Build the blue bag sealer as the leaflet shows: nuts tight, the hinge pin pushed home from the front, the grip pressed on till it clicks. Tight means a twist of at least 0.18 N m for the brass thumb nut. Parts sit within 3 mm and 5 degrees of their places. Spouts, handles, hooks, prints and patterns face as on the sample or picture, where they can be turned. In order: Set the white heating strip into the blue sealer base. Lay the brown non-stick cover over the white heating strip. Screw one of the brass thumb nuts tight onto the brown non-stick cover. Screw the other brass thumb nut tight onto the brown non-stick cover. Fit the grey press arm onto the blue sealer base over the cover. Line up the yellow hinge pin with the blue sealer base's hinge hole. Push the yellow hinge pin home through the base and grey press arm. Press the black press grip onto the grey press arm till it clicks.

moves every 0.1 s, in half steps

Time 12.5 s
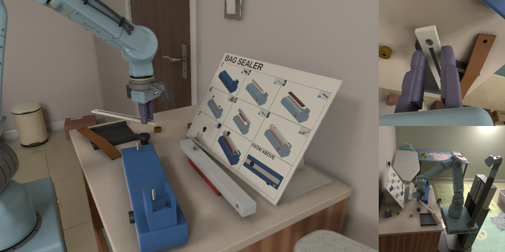C524 R466578431500600501450501413017e409487392

R518492391500544500500
R518492391500544500500
R518492393498542500500
R518492391498540500500
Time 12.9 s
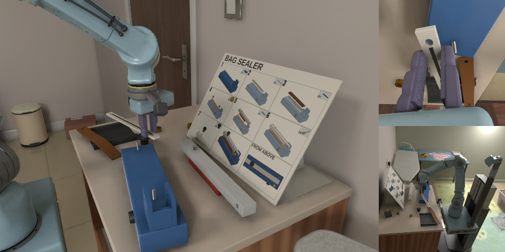C524 R470577407501600500425501434017e403485387

R516492391500538500500
R516496391500538500500
R518498391500534500500
R517500395500530500500
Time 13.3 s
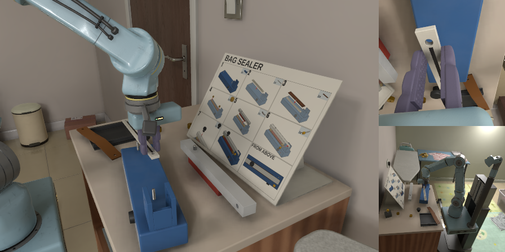C524 R474576383501600500410501457017e402485383

R517502401500528500500
R514508421498520500500
R508512448498512500500
R504512472500508500500
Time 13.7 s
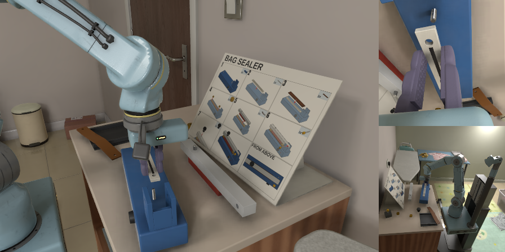C524 R476578368501600500405501469017e406486379

hold
hold
hold
hold
